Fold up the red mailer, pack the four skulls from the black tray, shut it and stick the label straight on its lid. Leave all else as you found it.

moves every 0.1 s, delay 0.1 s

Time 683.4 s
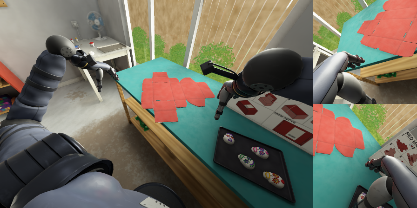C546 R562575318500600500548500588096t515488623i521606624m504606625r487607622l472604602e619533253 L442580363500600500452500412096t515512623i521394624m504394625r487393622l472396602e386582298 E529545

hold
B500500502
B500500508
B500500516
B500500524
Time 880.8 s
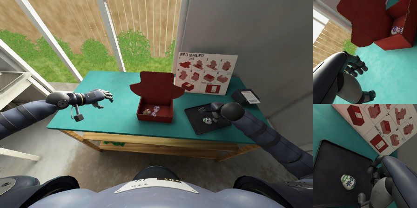C553 R590636328520598496520500598031t516515607i516578608m506544574r490540566l479539559e627599247 L428626344503595531424522439047t515484625i521422625m504422626r487422621l473420609e366568250 E500553

R522500495
R504500499500501499500
hold
hold
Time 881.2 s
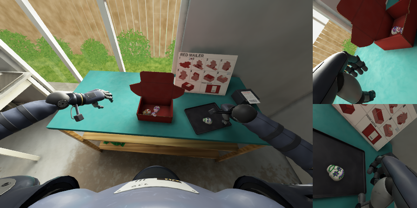C553 R599636325521598495524500597031t516515607i516578608m506544574r490540566l479539559e633590240 L428627344503595531424522439047t515484625i521422625m504422626r487422621l473420609e366568250 E500553

R493518510
R485537520
R484541522500501500500
R487539518
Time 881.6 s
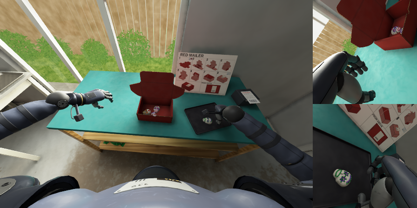C553 R595646331521598494524500597031t516515607i516579608m506544574r490540566l479539559e628599244 L428626344503595531424522439047t515484625i521422625m504422626r487422621l473420609e366568250 E500553

R492535510
R497530503
R499524499
R500517500t501503499i501496500
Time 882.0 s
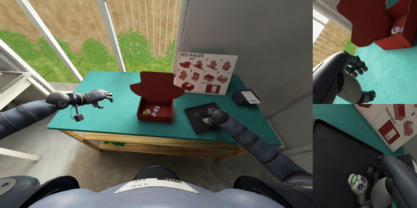C553 R592661335522597494525501597031t516515607i516579608m506544574r490540566l479539559e620608246 L428626344503595531424522439047t515484625i521422625m504422626r487422621l473420609e366568250 E500553

R500511500t502512499i502488500
R499507500t501504499i501495500
Rt500503500i500495500
Rt500501499i500498499r500500499
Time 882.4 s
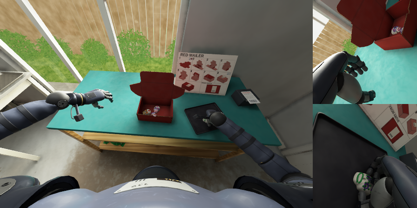C553 R592665335522597495525499597025t516519607i517574608m506544574r490540566l479539559e619610246 L428627344503595531424522439047t515484625i521422625m504422626r487422621l473420609e366568251 E500553

R500504499t500503499i500496499m500500497r500500497l500500498
hold
R500502499m500500497r500500497l501500497
R500500499m500500497r500500497
R500496499m500500497l501500498
